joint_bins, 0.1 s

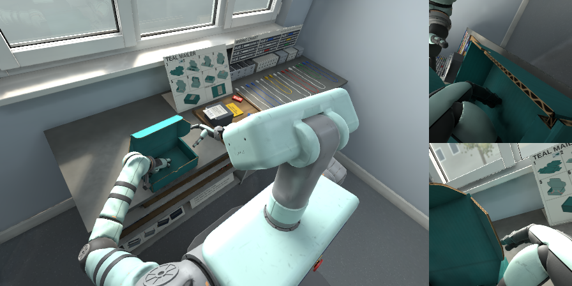R joints 25 45 -21 106 65 -32 72, 554 -150 838, 18 89 -41, 98 -20 0, 81, tips 12 -10 103, 18 89 104, 4 90 106. L joints 51 27 -42 85 81 -69 -32, 539 16 734, 28 -2 -96, 0 100 -2, 81, tips 13 7 102, 18 -84 105, 3 -89 105. Torso joints 181. Base. Camera 58 243 1537, 44 -50 -75, -63 -76 14

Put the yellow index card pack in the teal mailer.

128 128 128 128 128 128 128 255 128 128 128 128 128 128 128 128 128 128 128 128 128 128 128 128 209 128 128 128 128 128 128 128 128 128 128 128 128 128
